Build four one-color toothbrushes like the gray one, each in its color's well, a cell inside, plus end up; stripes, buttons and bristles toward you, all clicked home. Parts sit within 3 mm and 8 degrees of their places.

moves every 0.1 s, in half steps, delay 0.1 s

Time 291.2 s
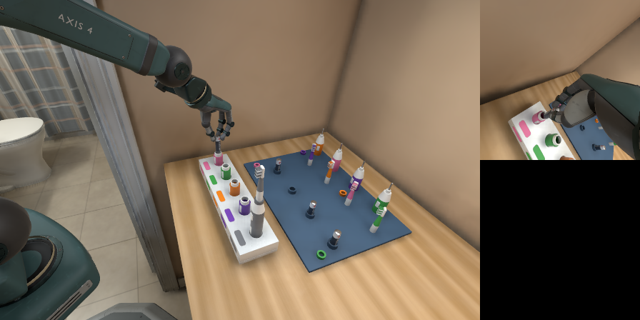C537 R483586393500600500573500569006t515534624i522555625m504555625e406496316

R499502504503500500500
R501506501
R500510500
R500512500500500500500
R500512500
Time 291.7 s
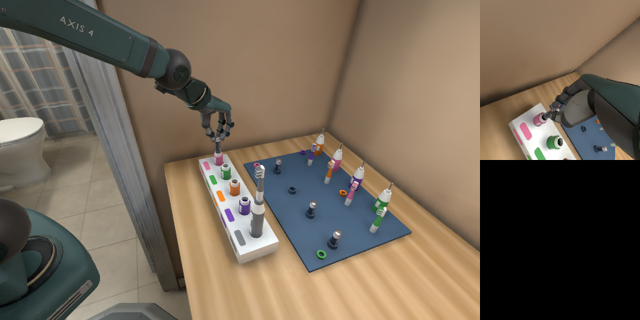C537 R483587394501600501573499568006t515534624i522555625m504555625e407496317

R501512499
R501516499
R500520500
R500530500
R500534500
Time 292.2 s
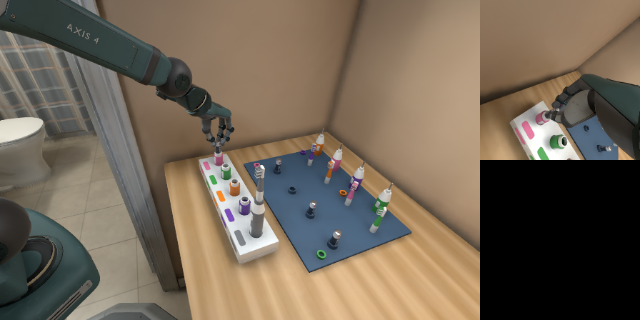C537 R483592394501600501573499568006t515534624i522555625m504555625e409496318

R499526499
R500514500
R500506500
hold
Rm500499500
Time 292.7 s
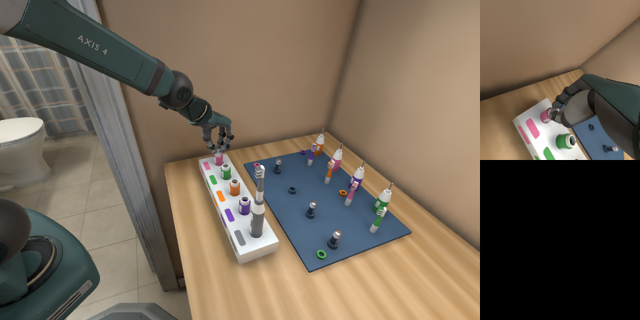C537 R483597394501600501573498568006t515534624i522555625m504555625e410497320

hold
Rt501507498i499495498
Rt500502500i500498500m500499500
Rt500499500i500501500m500501500
Rt500497500i500503500m500503500
Rt500496500i500505500m500505500
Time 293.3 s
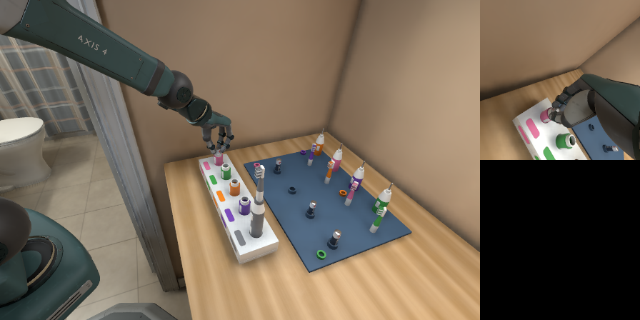C537 R483597394501600501573499568009t515532624i522556625m504556624e410497320

Ri500504500m500505500
Rt500499500
Ri500504500m500504501
R500498500m500504501
R506484500i500503500
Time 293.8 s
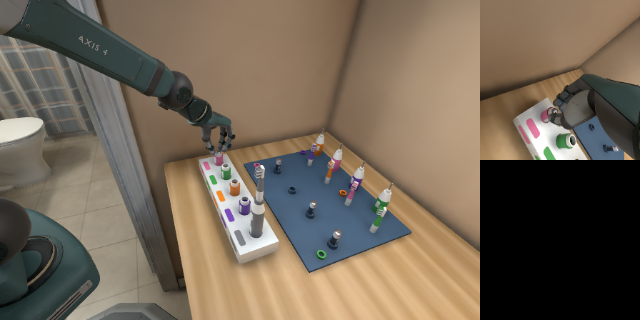C537 R483597394501600501573499568018t515530624i522562625m504563625e410497320

R517470499500502500500
R545470500500508500500
R574480499500512500500
R593488497499512501500
R600492496499512501500
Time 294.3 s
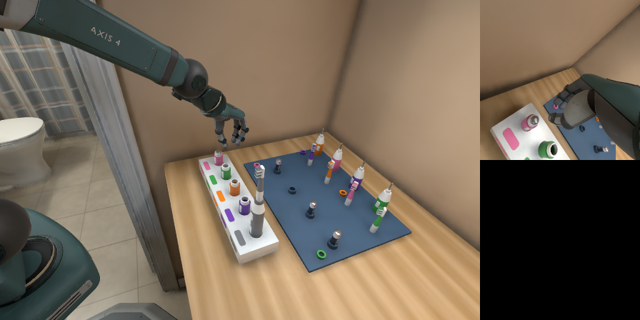C537 R497591394500600501578499563019t515530624i522564625m504564625e416498323

R602496494500512500500
R602498494500512500500
R599504494500510500500
R589514496500508497500
R562526496501506499500
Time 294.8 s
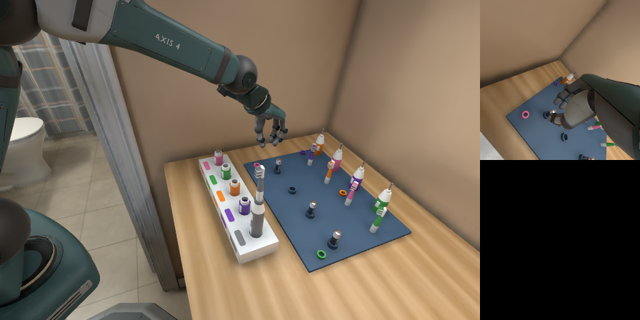C537 R523591394500600500584500555019t515530624i522564625m504564625e433506331

R534530495
R513520498
hold
R500502497500500500500
R500500497
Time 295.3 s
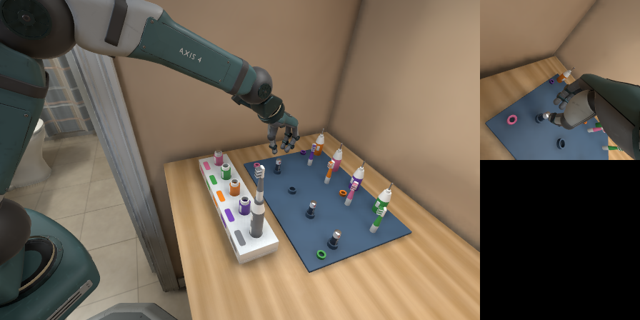C537 R528596394500600500585500553019t515530624i522564625m504564625e437508332

R500502500
R500512500
R500526500
R501536499
R501536499t500505500i500495500m500495500
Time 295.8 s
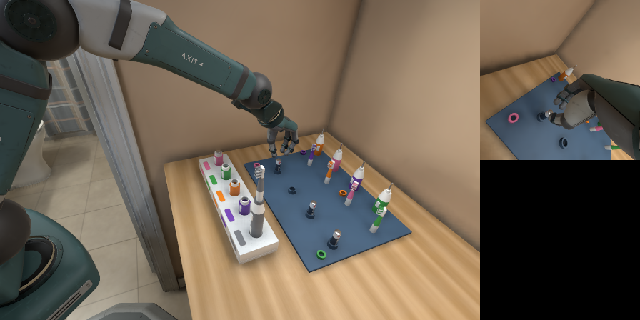C537 R528601394500600500585500553019t515530624i522564625m504564625e438509333

R500530497
R499522499i500495500m500495500
R500512500t500504500i500495500m500494500
Rt500504500i500495500m500495500
Rt500499500i499499500m500497500
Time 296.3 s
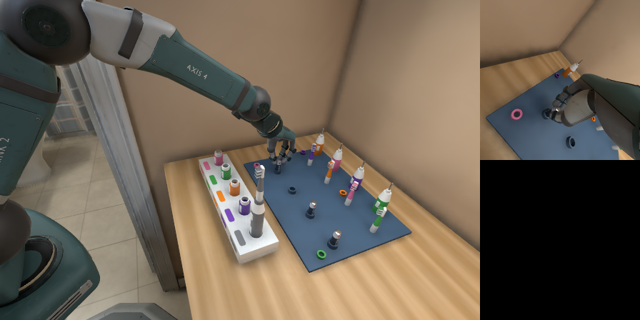C537 R528606394500600500585500553008t515535624i522558626m504557626e440511334

Rt500504499i499498499m501499499
Rt501508497i499496498m501499498
Rt501510497i500495498m500498498
Rt501510497i500494498m500496498
R500498500
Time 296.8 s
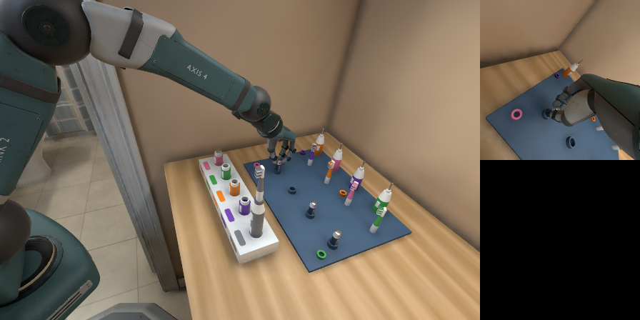C537 R528606394500600500585500553006t516536624i521557625m504557625e440511334

R500484500t500506498i499495498m500497499
R497468497
R478456491
R458454484500498500500i500496499
R436458475
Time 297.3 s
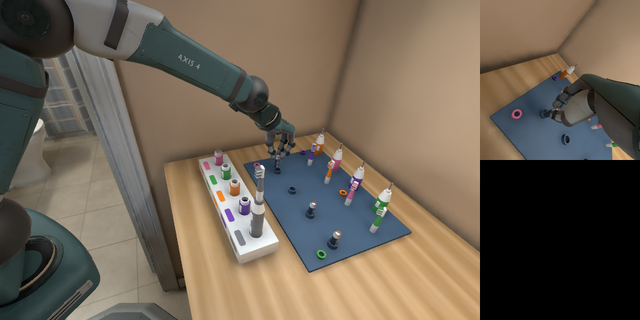C537 R523597392500600500584500553006t515535624i521557625m504557625e434506331

R417466469500496500500
R410470466
R409472464499496501500t500508498i499495498
R410472466499496501500i499494498
R415474470499496501500t500509498
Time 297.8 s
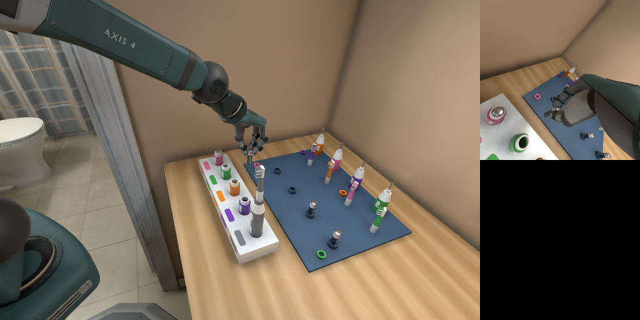C537 R503590383501600500583499556006t515535624i521557625m504557625e417498321

R431480476499496501500
R451488483m501497499
R475494492
hold
R500500503499500501500
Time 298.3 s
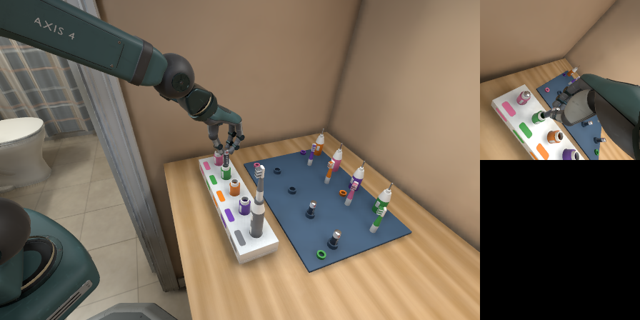C537 R489586378500600500581500558006t515536624i521557625m504557626e403495312

hold
hold
R499502501497498500500
R499506504497496500500
R499508504497496500500
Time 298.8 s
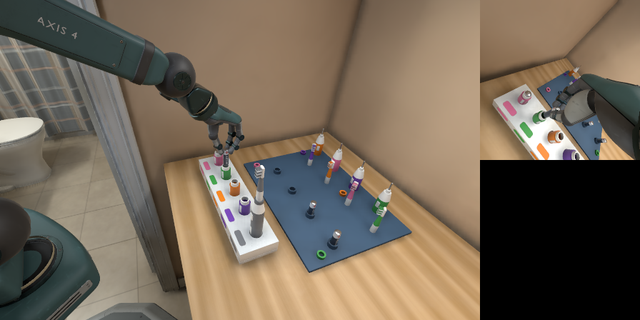C537 R489586378500600499580501559006t515536624i521557625m504557626e404495312

R499510501
R499510501
R500512500
R500518500
R500522500
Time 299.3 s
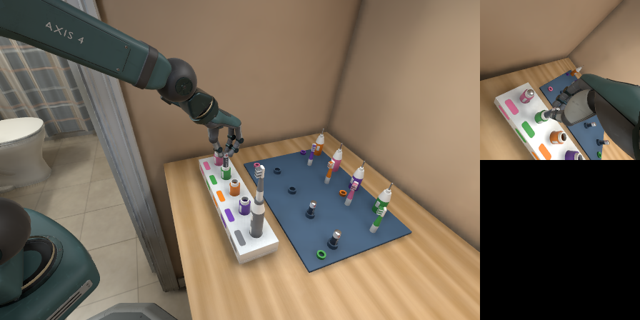C537 R489590379500600498580502560006t515536624i521557625m504557626e405496313

R500530500
R500534500
R500526500
R500514500
R500506500
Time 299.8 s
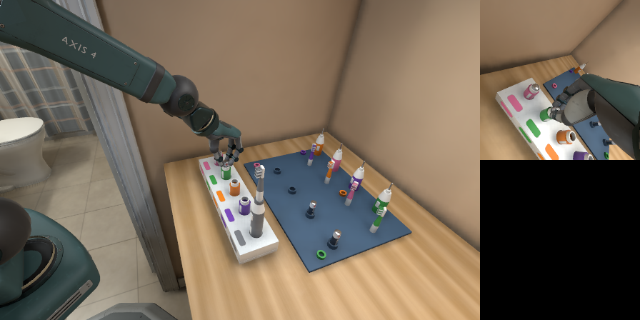C537 R489596379500600498580502560006t515536624i521557625m504557626e408496316

hold
hold
R500500500
hold
hold
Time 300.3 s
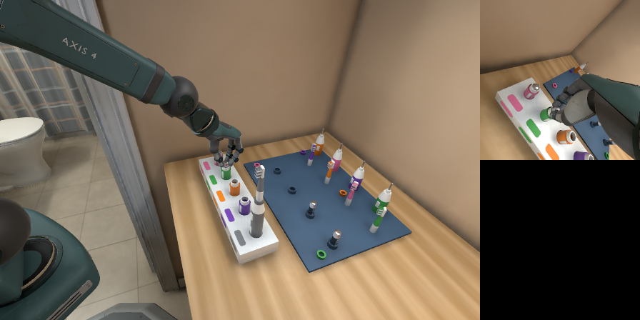C537 R489596379500600498580502560006t515536624i521557625m504557625e408496316

hold
Rt501506498i500497499m500498499
Rt500501500i500499500m500499500
Rt500498500i500502500m500502500
Rt500496500i500504500m500504500
Rt500494500i500507500m500507500
Ri500506500m500507500
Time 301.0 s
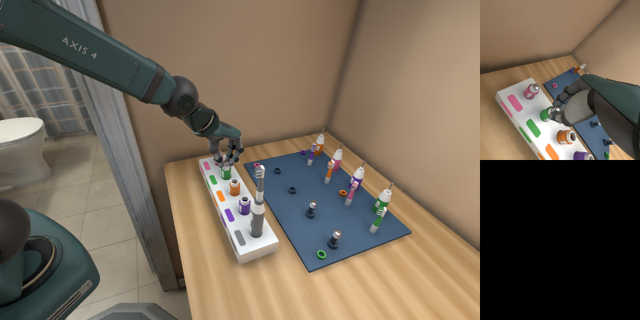C537 R489596379500600498580502560012t515533625i521560626m504559625e408496316

Rt500498500i500503500
Rm500501500
R503494500
R508480497500502500500
R523470486500508500500
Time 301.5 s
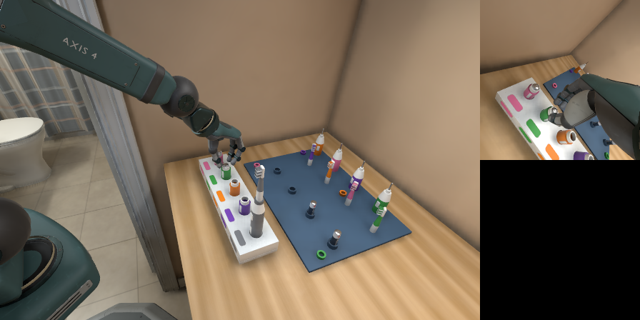C537 R490596379500600498580502560020t515529625i521564626m504564625e408496315

R553474470500514500500
R580484459500518500500
R595492453501522499500
R598496448501522499500
R596498446501520499500
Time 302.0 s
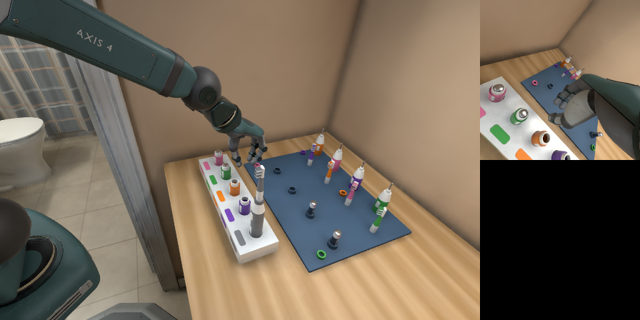C537 R508591370499600499588501547020t515529625i521564626m504564625e416498317

R598498448501518499500
R598496448501518499500
R596500446501516499500
R595508448500516497500
R581518454501512499500
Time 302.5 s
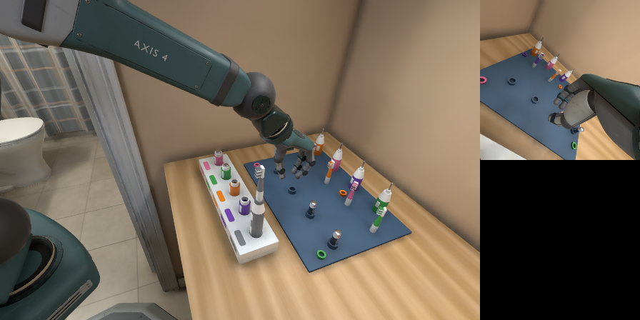C537 R534590358499600500595501532020t515529625i521564626m504564625e433503319

R555528468500508500500
R527530481500504497500
R511518491
hold
R500500500500500500500
